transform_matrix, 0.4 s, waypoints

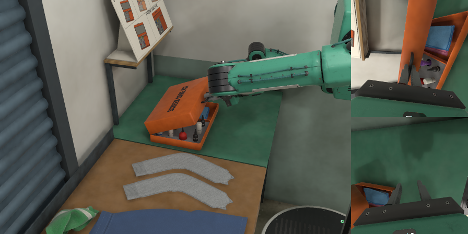R 478 -319 110, 27 -16 -95, -95 -22 -23, 43. L 586 -94 168, 91 0 -42, -42 1 -91, 8. Base. Camera 251 1264 999, 28 -78 -55, -95 -32 -3
right matrix: 0.176 -0.947 0.270 0.478 -0.962 -0.223 -0.156 -0.319 0.208 -0.232 -0.950 0.110; gripper: 0.043
left matrix: -0.004 -0.417 0.909 0.586 -1.000 0.005 -0.002 -0.094 -0.004 -0.909 -0.417 0.168; gripper: 0.008
base: 0.000 0.000 0.000

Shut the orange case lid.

right matrix: 0.176 -0.947 0.270 0.479 -0.962 -0.223 -0.156 -0.319 0.208 -0.232 -0.950 0.110
left matrix: -0.004 -0.383 0.924 0.565 -1.000 0.006 -0.002 -0.094 -0.005 -0.924 -0.383 0.129; gripper: 0.005
